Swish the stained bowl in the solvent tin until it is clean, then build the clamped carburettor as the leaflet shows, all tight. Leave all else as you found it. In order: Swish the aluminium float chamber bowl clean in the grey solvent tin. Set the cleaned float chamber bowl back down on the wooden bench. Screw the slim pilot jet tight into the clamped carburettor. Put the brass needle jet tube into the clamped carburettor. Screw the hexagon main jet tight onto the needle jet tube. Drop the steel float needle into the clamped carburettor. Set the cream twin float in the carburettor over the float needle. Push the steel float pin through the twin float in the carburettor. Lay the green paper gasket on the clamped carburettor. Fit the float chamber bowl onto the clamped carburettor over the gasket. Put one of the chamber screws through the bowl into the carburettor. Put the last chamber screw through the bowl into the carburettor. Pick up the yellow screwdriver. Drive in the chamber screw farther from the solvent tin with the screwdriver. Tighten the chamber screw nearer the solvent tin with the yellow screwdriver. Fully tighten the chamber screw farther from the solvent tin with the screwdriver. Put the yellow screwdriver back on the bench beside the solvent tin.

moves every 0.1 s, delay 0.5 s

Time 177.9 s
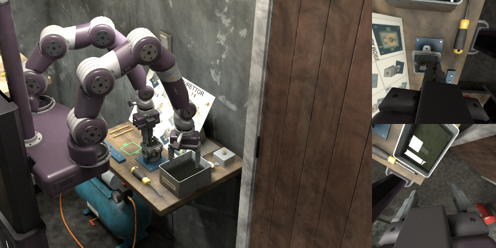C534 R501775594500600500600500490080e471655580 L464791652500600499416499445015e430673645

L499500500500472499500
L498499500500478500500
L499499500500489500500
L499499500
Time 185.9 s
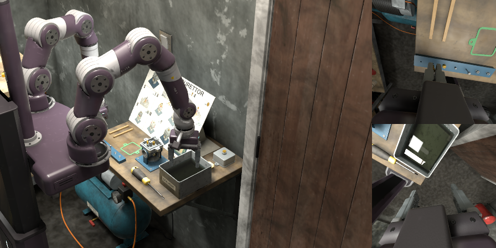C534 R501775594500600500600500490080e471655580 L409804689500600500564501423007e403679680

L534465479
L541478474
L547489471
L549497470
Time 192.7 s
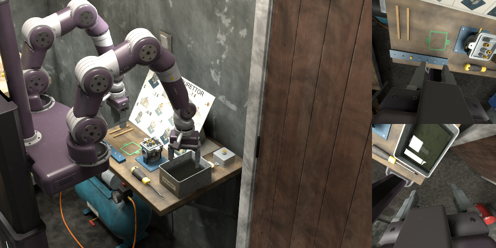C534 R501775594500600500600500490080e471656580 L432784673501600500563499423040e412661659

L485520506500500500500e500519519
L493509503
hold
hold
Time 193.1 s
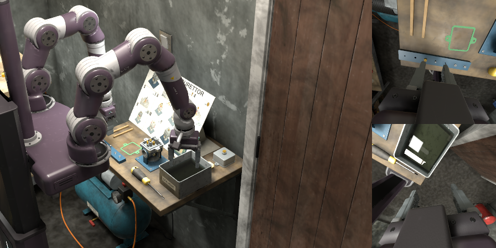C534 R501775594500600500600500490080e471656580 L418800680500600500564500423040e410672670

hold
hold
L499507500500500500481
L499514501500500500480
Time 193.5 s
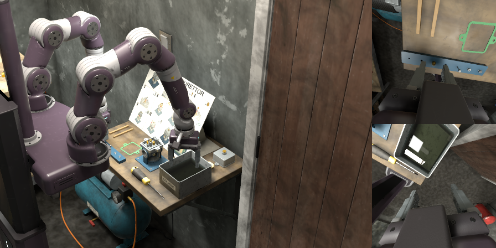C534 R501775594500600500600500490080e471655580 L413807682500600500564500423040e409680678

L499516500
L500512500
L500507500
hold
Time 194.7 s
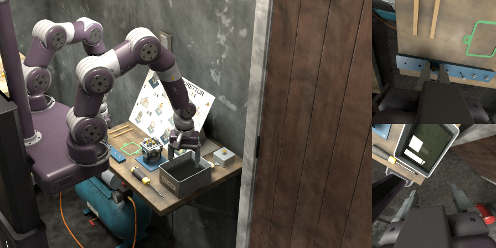C534 R501775594500600500600500490080e471655580 L413814682500600500564500423020e411687680

hold
hold
L500488499500499500500
L502477498500496500500
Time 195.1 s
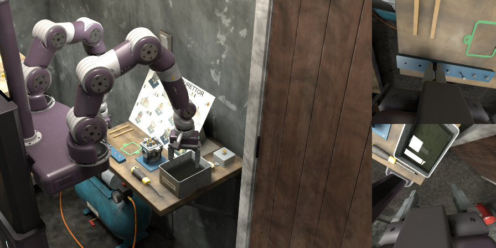C534 R501775594500600500600500490080e471655580 L413814682500600500564500423008e411686680

Re499500500 L507473495500487500500e505474493
Re498501500 L512473492500479500500e509475491
L517470490500470500500e504472481
L520466489499465499500e496470472
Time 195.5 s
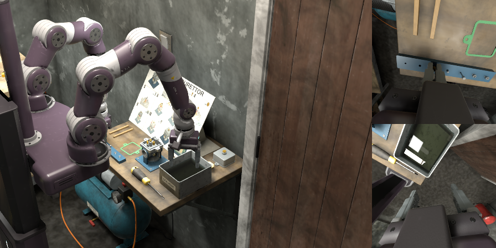C534 R501775594500600500600500490080e471655580 L413813682500600500564500423008e411686680

L521463488499463499500e492470470
L521462488499462500500e492471470
L524467487499462500500e497476474
L528473485499461500500e502483477
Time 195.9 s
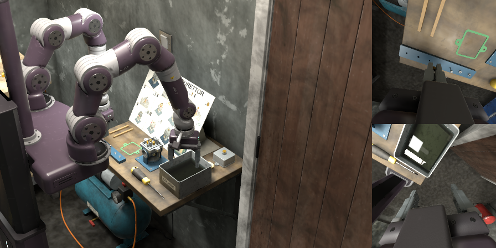C534 R501775594500600500600500490080e471655580 L417802680500600500580500439008e412676676

L532484483499462500500e510494482
L537493481500462500500
L539499479500462499500
L539500478499462499500
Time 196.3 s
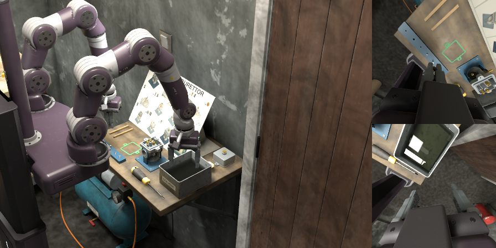C534 R501775594500600500600500490080e470656580 L426787675500600500599500490008e410664665

L538502478499461499500
L539504479500461499500
L536507481500465499500
L533507483500468499500
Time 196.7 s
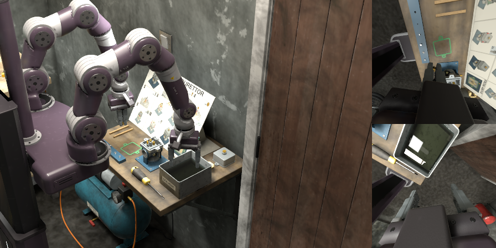C534 R501775594500600500600500490080e471656580 L440781668499600501590501544008e414660656

L525506486500475499500
L517504490500482499500
L509501495500490499500
L502500499
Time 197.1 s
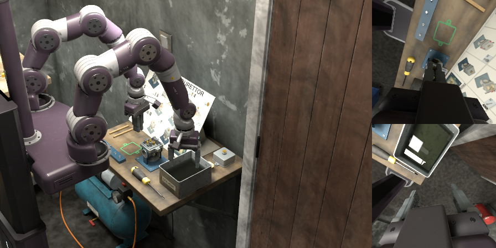C534 R501775594500600500600500490080e471656580 L456783660499600500553500585008e422664650

hold
hold
hold
hold
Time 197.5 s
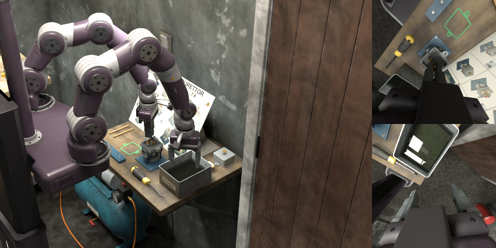C534 R501775594500600500600500490080e471656580 L466785654499600500523500597008e428670646

L498499500
hold
hold
L498499501
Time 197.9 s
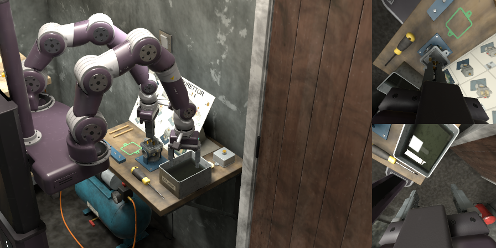C534 R501775594500600500600500490080e471656580 L467785654499600500522500598008e429670646

hold
hold
L499500500
L498503499
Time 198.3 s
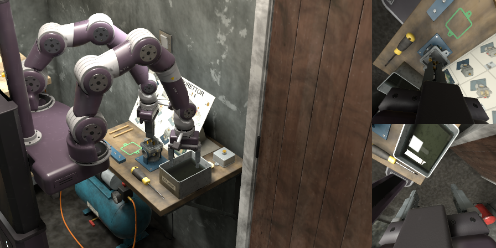C534 R501775594500600500600500490080e471656580 L466785654499600500522500598008e429670646

L498505499
L498505500500500499500
L498504500
L498503500
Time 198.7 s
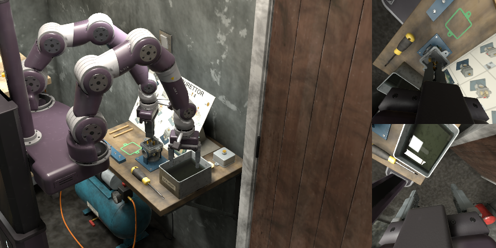C534 R501775594500600500600500490080e471656580 L466785655499600500522500598008e429670646

L498502500
L499502500
L499502500
L499499500
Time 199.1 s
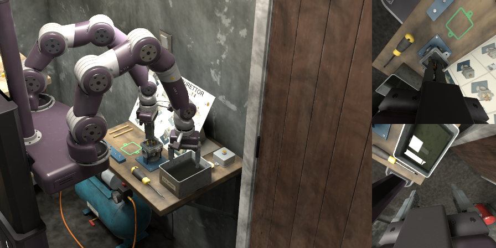C534 R501775594500600500600500490080e471656580 L466787654500600500522500598008e429671646

hold
hold
hold
hold
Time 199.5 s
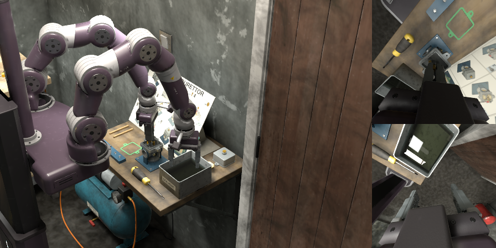C534 R501775594500600500600500490080e471656580 L466788654500600500522500598008e430672646

hold
hold
L499501500
L499502500
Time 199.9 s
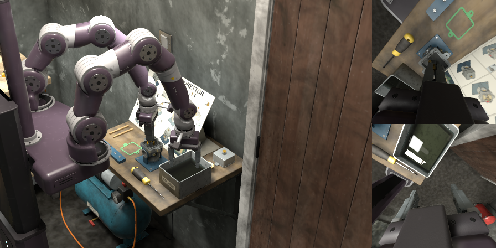C534 R501775594500600500600500490080e471656580 L466788654500600500522500598008e430672646

hold
L499501500
hold
L498501500
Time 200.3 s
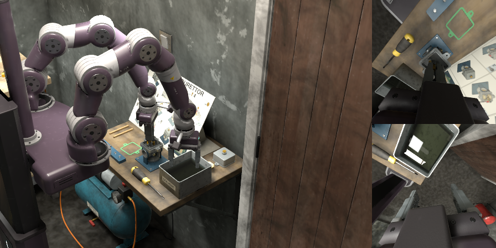C534 R501775594500600500600500490080e471656580 L466788654500600500522500598008e430672646

hold
hold
L498501500500524500500
L498501500500548500500
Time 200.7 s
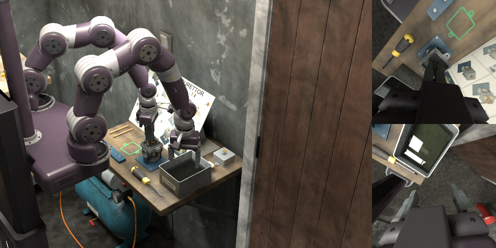C534 R501775594500600500600500490080e471656580 L466789654500600500522500598008e430672646

L498501500500559500500
L498501500500559500500
L498501500500559500500
L498501499501560500500
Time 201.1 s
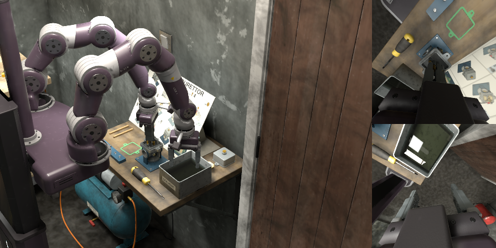C534 R501775594500600500600500490080e471656580 L466789654500600500525500597008e430673646

L497501499501560500500
L497501499501561500500
L496501499500560501500
L496501499501559501500
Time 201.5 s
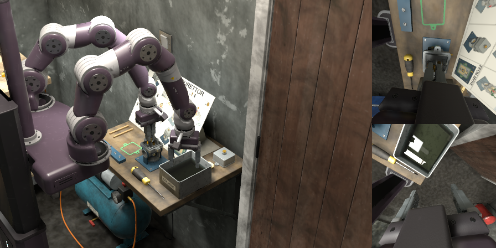C534 R501775594500600500600500490080e471656580 L466789655500600500588500547008e430673646

L496501499501559501500
L495501499500560501500
L495501500500561501500
L495501500501561501500
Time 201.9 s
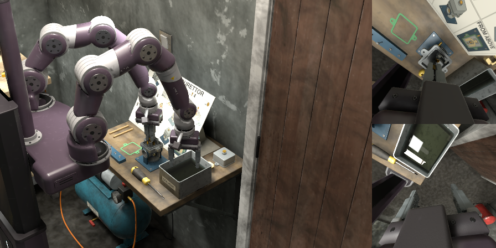C534 R501775594500600500600500490080e471656580 L467789655500600500593500463008e430673646

L495501500501559501500
L495501501501560501500
L495501501501560501500
L495501501501560501500
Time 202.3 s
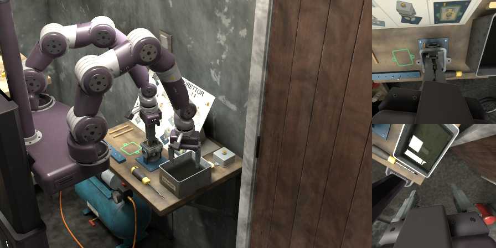C534 R501775594500600500600500490080e471655580 L467789654500600500532500405008e430673646

L495501502501560501500
L496501502501560500500
L496501502501560500500
L496501502502560500500
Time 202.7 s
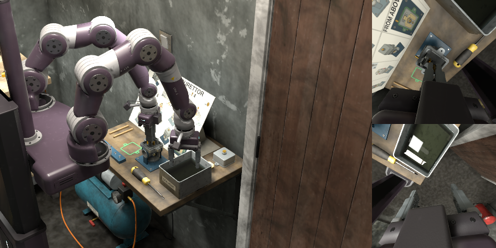C534 R501775594500600500600500490080e471655580 L467789654501600500449500414008e430673646

L496501502502560500500
L497501502501560500500
L497501502501560500500
L497501502501556500500
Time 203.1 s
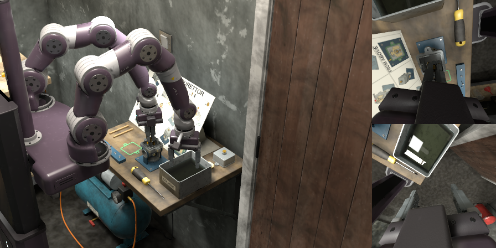C534 R501775594500600500600500490080e471656580 L467789654500600499402500483008e430673646

L498501502501536500500
hold
hold
hold
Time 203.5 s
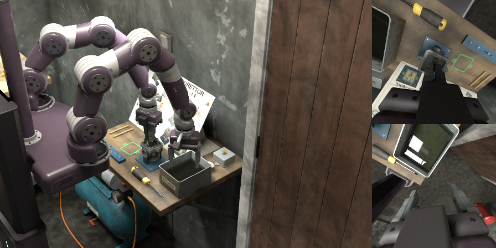C534 R501775594500600500600500490080e471656580 L466789654500600499423500563008e430673646

L499499500500500500500
hold
hold
hold
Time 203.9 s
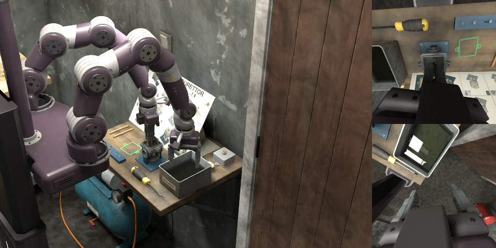C534 R501775594500600500600500490080e471656580 L466789654500600500456500590008e430673646

L499499501500500500510
L499499501500500500509
hold
hold
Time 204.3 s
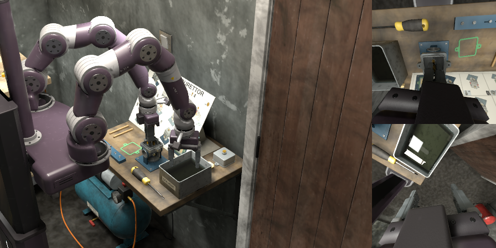C534 R501775594500600500600500490080e471656580 L466789654500600500456500590008e430673646

L498500500500491500500
L498501500500469500500
L498501500500450500500
L498500500500441500500
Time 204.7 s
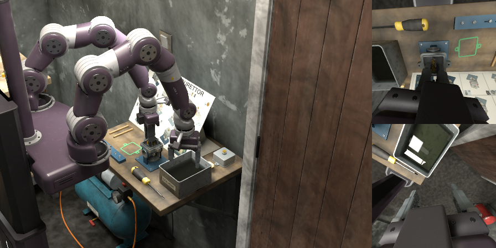C534 R501775594500600500600500490080e471656580 L466789654500600500456500590017e430673646

L498499500500440500500
L499499500500440500500
L500499500500439499500
L501498500500439499500
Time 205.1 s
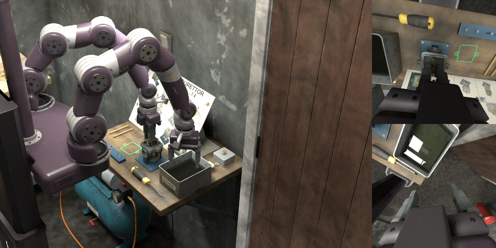C534 R501775594500600500600500490080e471656580 L466790654500600500432500573017e430673646

L502498500500440499500
L503498500500440499500
L504498501500439499500
L505498501500439498500
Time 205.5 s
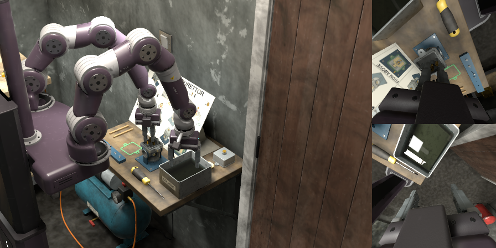C534 R501775594500600500600500490080e471656580 L465790654499600500400499495019e430673646

L505498503500439498506
L504498504501439498500
L503498504501440499500
L499499503500440500510
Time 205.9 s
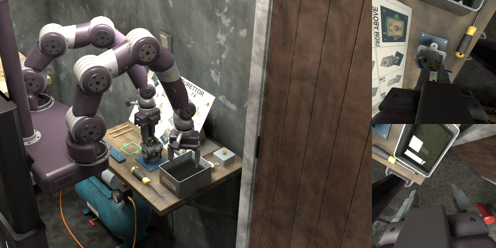C534 R501774594500600500600500490080e471656580 L464790654498600500439499421021e430673646

L498499501500440500500
L498498499500440500490
L499498499500440499500
L499499500500439499500
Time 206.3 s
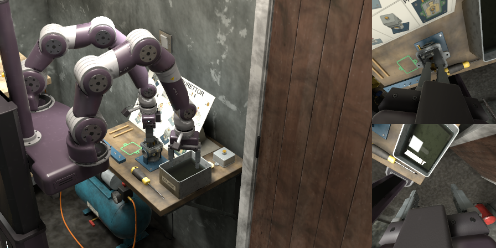C534 R501775594500600500600500490080e471656580 L466790654500600500522500402017e430673646

L499500500500440500500
L499499500499440500500
L499499500499440499500
L498499500500440499500
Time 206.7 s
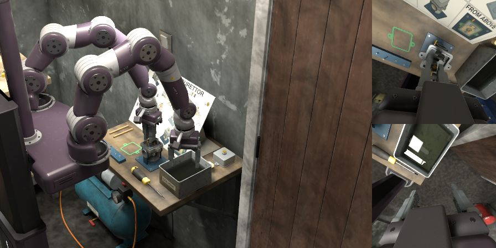C534 R501775594500600500600500490080e471656580 L466789654499600500589500454018e430673646

L498499500500448500500
L499499500500472500500
L499499500500491500500
hold
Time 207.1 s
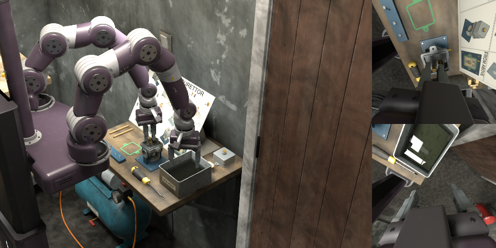C534 R501775594500600500600500490080e471656580 L466789654500600500592500538018e430673646

hold
L499499500500500500482
hold
hold
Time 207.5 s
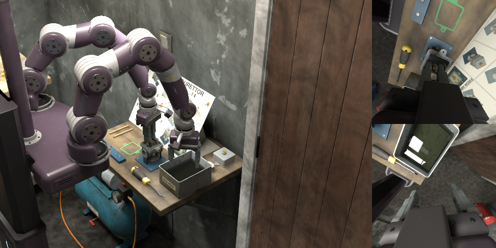C534 R501775594500600500600500490080e471656580 L466789654500600500556500583018e430673646

hold
L498499500500509500500
L498499500500531500500
L498500500500551500500
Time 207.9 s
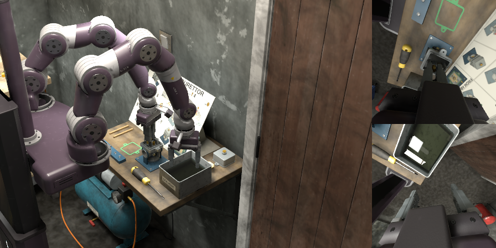C534 R501775594500600500600500490080e471656580 L466789654500600500556500583009e430673646

L498500499500559500500
L498500499500560500500
L497500499500560500500
L497500499501560500500
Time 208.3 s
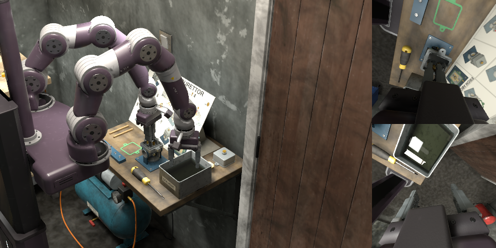C534 R501775594500600500600500490080e471656580 L466789654500600500564500577009e430673646

L497500499501560500500
L496500499500560501500
L496500499500560501500
L495500499500560501500
